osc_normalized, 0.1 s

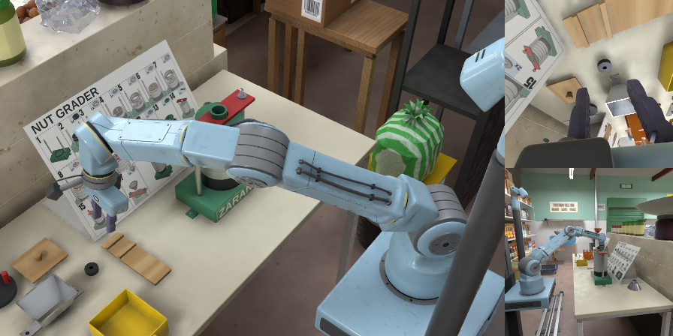R 627 388 121, 2 22 -98, -99 14 1, 41. Base. Camera -158 844 1091, 45 -55 -70, -78 -63 0

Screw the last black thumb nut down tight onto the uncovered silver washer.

[0.014, 0.092, -0.106, 0.008, -0.005, 0.031, -0.15, 0.000, 0.000, 0.000]
